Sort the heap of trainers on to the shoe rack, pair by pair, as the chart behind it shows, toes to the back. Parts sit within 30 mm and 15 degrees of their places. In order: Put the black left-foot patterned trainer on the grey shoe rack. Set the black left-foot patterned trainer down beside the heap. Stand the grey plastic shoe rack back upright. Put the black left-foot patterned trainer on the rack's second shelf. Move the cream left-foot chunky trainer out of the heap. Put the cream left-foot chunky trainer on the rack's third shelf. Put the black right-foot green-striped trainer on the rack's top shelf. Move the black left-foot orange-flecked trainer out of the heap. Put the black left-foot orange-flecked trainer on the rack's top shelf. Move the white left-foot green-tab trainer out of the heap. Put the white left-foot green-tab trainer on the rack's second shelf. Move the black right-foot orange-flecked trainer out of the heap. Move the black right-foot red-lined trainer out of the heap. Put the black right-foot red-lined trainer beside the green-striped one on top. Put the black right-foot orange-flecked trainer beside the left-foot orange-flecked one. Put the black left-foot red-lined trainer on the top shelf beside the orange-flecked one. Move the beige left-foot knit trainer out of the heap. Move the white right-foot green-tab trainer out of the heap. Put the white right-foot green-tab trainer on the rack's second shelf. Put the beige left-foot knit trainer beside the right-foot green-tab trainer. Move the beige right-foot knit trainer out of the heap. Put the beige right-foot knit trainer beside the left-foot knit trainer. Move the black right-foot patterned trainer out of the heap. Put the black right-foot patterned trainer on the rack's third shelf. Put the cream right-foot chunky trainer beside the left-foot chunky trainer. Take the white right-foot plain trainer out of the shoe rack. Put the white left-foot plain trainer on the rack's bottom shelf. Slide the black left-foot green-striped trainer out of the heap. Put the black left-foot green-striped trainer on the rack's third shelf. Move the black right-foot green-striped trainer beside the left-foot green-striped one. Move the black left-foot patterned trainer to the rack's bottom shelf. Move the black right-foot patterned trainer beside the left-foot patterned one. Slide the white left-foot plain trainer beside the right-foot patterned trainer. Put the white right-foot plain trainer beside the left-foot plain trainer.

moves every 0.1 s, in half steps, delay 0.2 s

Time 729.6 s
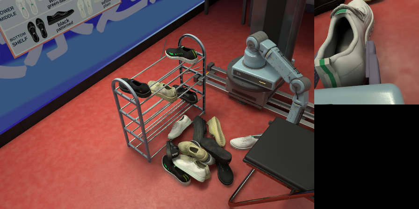C542 R632889577401517500500501600063e694804602

R500504500503500503490
R499494501503502503490
R501476501504502504490
R503452500
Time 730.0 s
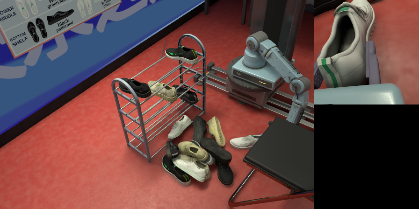C542 R632889577401517499499502600059e694804602

R507438499499500504500
R506436500499500504500
R507442501500500506500
R506456500
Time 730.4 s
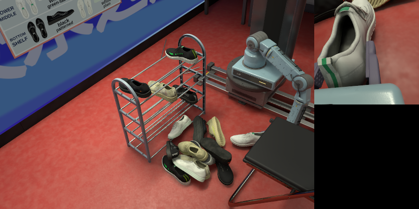C542 R633879577401515500500500600057e697793601

hold
R500494500
hold
hold
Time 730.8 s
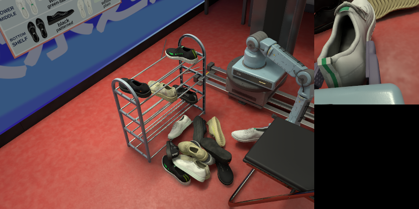C542 R634872577401513500500500600057e699789601

R480486500500504503500
R458470500503508503500
R429456497504514501500
R411450493504516501500
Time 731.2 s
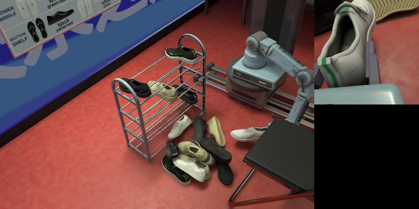C542 R630869577401512503503499600057e697786599

R398446489504518501500
R394446487504518501500
R391448485504518501500
R390448483504518501500
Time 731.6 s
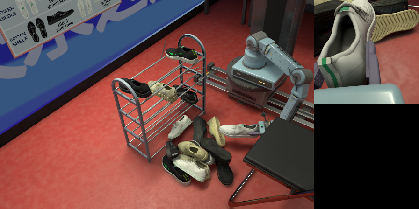C542 R609858575402512517516495599057e683778590

R391450482506516500500
R390452480506516500500
R391456479504516501500
R388456479504516501500
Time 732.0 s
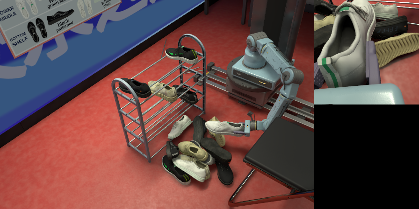C542 R585848571405512530529491595057e665772585

R390458478504516501500
R387458478504516501500
R388462476504514501500
R390466475504514501500
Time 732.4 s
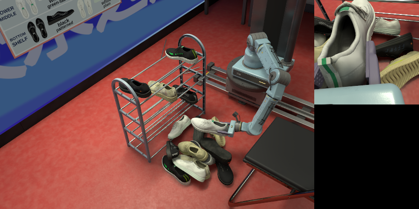C542 R560838567410511542541488591057e645771583

R395470475504514501500
R404476478504512501500
R419482479503508500500
R436488482503506500500
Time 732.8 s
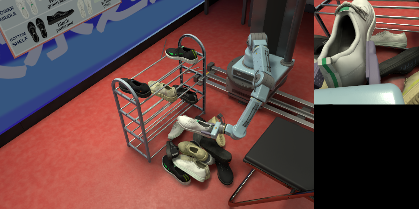C542 R537832562415509552550485585057e624779585

R462492487
R484498496
hold
hold
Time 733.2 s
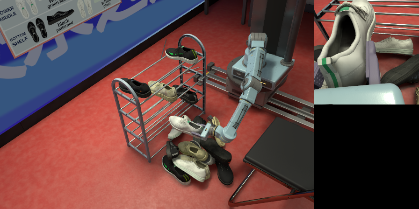C542 R528830559417509554553484584057e614786589

R483498514
R460496528501498504500
R441496540
R434500544
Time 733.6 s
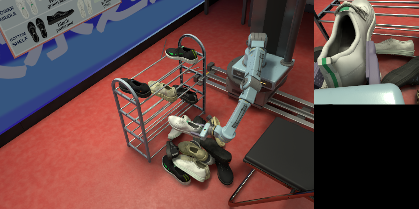C542 R524830562416508554552484584057e612785589

R427500551500500500500
R429502551
R429500548
R429500548
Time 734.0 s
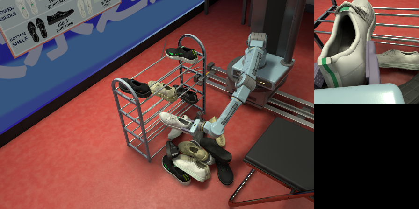C542 R509830573416508553552484584057e603784592

R428500550
R428502550
R428500550
R429500548
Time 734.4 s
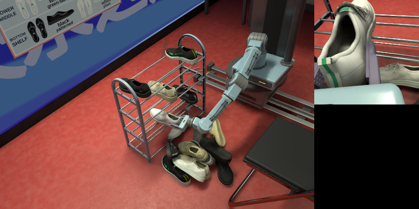C542 R493831583416508554552484584057e593785598

R441502540
R458506528500500500500
R477516517499500499500
R492524506499500496515
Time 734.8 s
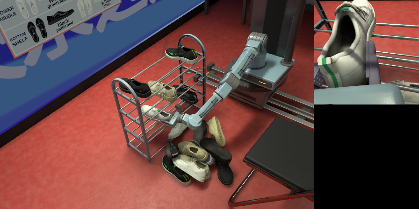C542 R482831591416508554552484584057e585788604

R500518500
R500506500
hold
hold
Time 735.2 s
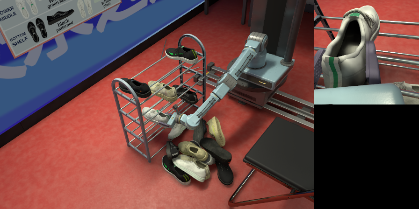C542 R480835593416511554552484584072e581792608

R501502504
R503502506
R503500506
hold
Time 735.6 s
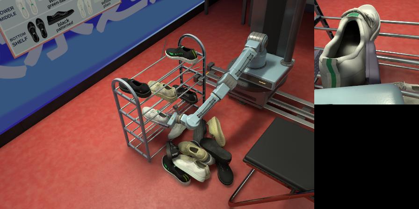C542 R480835593416510554552484584072e582791607

R501500501500500500500
hold
hold
R520498486
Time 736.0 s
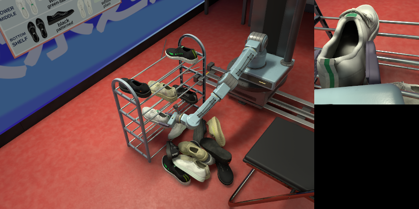C542 R480835594416511554552484584072e583790607

R541494473
R559492460
R568494460503498497500e551464460
R571510466511488489500
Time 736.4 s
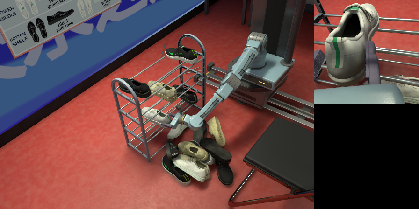C542 R486834590416510553552484584072e586788603

R569526479521478479500
R564538493528470472500
R555536501531466469500
R548532508534466466500
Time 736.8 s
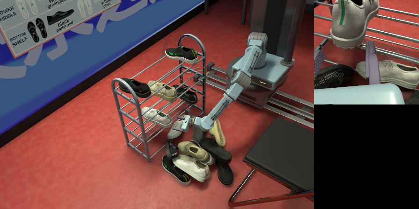C542 R503838583411516542535466587072e602777592

R547530510532464465500
R544528510532464465500
R541528513534466466500
R541528513534464466500e523466494
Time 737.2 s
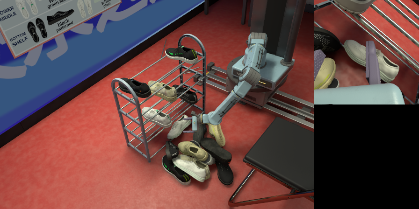C542 R512844585408529525504443582072e610770589

R541528513534464466500
R542532514534466466500
R544534513534464466500
R545538511531464466500
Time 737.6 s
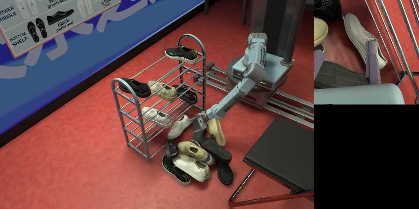C542 R522852588414550509463427557072e616762587

R548544511531466466500
R551550508532466467500
R551554506531466469500
R547552501525472474500
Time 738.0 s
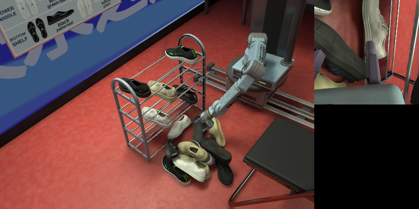C542 R531860590426567503437429530072e614757588

R535544499518482482500
R521526499510490490500
hold
R500500500
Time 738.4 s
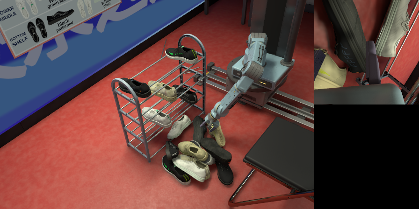C542 R541870590438578502422438505072e613759588

hold
R499502499
R487516496501500499500
R476532493
R467542496501500499500
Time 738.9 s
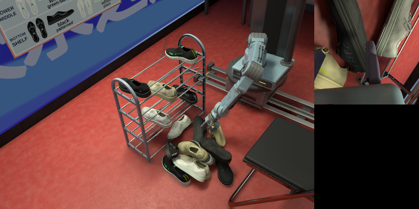C542 R541870590438578502422438505072e613759588

R465542499
R469538500
R476532501
R479528501
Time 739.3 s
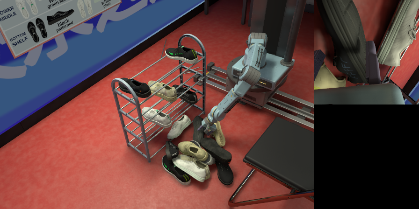C542 R533879589439579503421438504072e608771589

R480526500500500500489
R492520500
R506512500500500500473
R510506499
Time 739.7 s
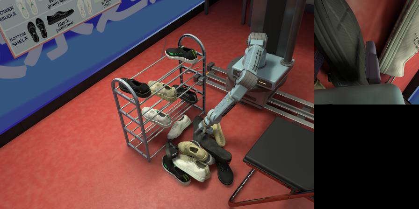C542 R529885589439579503421438504069e606778591

R507504499
hold
R503502500
R503502500501500499490
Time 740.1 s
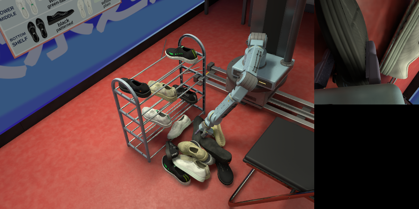C542 R530887589438579503421438504050e607779590

R501502501501500499490
R500498500500500500490
R503484503
R506464506
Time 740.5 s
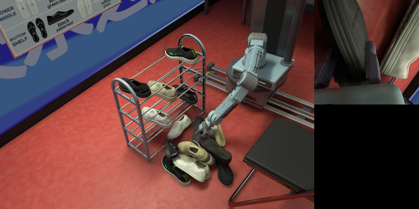C542 R531887589439579503421438504047e608779590

R510448510
R516438516
R518438518
R518438518
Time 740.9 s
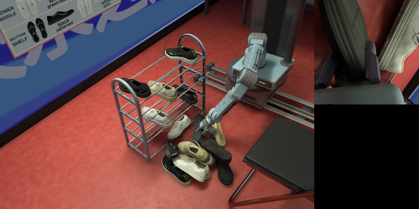C542 R533879591438579503421438504047e606767590

R518446516
R516454513
R510474510
hold
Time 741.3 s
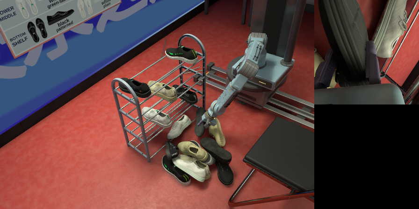C542 R537867594438579503421438504047e607753592

hold
hold
R517484500501508493500
R534468500500518483500
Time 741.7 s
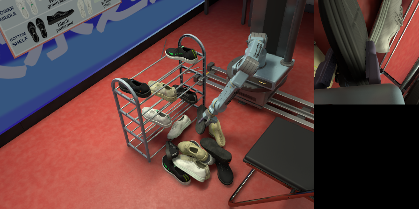C542 R537864595438579503421438504047e607752592

R551462494497528475500
R562466489494536466500
R566472481491540460500e544474493
R566480479489542458500e510470504
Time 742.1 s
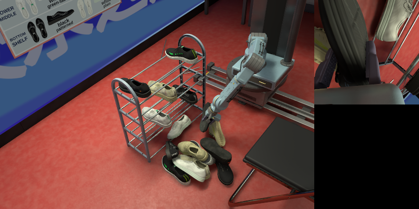C542 R547858594455589511414454522047e617745590

R564490476486540458500e480470514
R565496472480540458500e460468523
R562502469476540459500e445468530
R559506466473538462500e435474534
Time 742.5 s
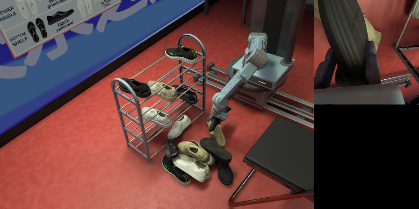C542 R561855589488599509416485551047e615738592

R559512463469538463500e427478540
R561516459466538466500
R555518459466536472500
R549518462466532477500
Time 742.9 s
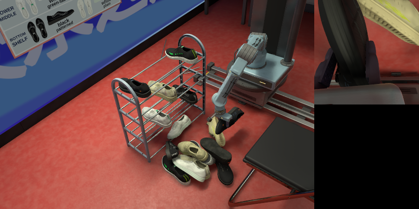C542 R574858581513598487434519573046e600734600

R544516465470530482500
R537516469475526486500e441522534
R532516473476522490500e465526516
R531516477477520492500e487528499
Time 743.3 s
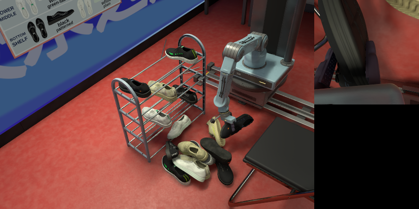C542 R583862573519590462455543578046e586737608

R532518473477522494500e513532479
R537522469477524497500e535538462
R538524467476526499500e538546459
R540528466475526500500
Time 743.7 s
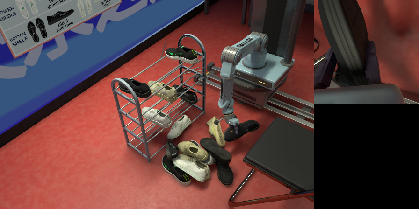C542 R590866567515582444470557576046e588743604

R544534462475528503500
R552542459476530504500
R544552467480524506500
R523564483489512503500
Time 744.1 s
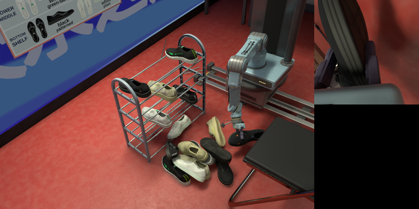C542 R600874559500570429484570569046e596756596

R508564494
R504548499
R503536500
R501530501
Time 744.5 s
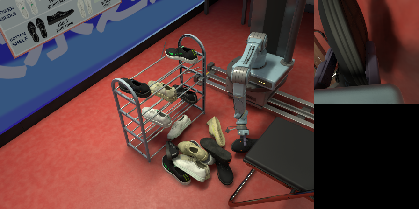C542 R603886557495567426487573567046e598771594

R500524500499500499526
hold
hold
hold
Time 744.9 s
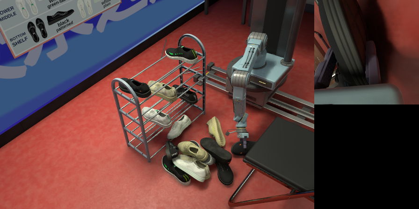C542 R603891557495567426487573567051e599776594

hold
hold
R503500508
R503498525
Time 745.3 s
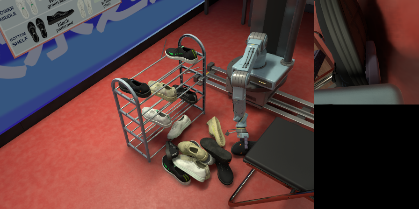C542 R603891557495566425487574566072e598776594

R503500540
R501504544496500501500
R503512542490500501500
R504522538486500500500
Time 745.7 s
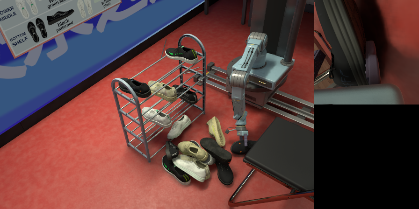C542 R604891564495565425487574565072e596777596

R501522538486502500500
R501514541490500501500
R503502542496500501500
R503486537e475498517
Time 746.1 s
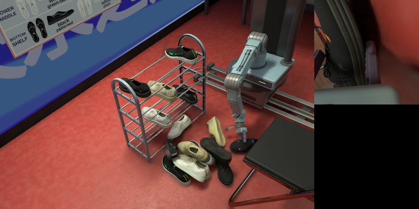C542 R604895572494558419487580558072e589787601

R503470528e477478511
R500462520e483468506
R501470513e492478503
R500484506e496488501
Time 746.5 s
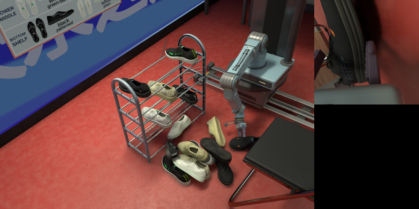C542 R605890579494558419487580558072e584784604

Re499498501
hold
hold
R500480503504504507500
R504458507510512516500
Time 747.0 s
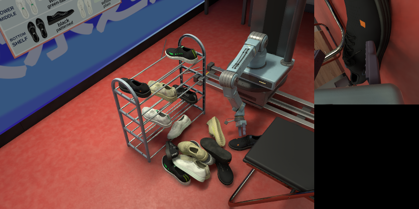C542 R605888579494558419486580558072e584782604

R514450506516518527500e525454477
R525454506520520534500e542462469
R535462504521522535500e559472460
R541472501521522535500
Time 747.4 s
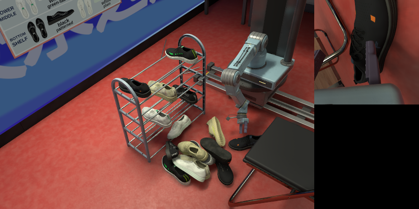C542 R607880581478562425482573566072e589774599

R544482501521524535500
R549488498521524535500
R554492497521524535500
R558498496523524537500e627508463
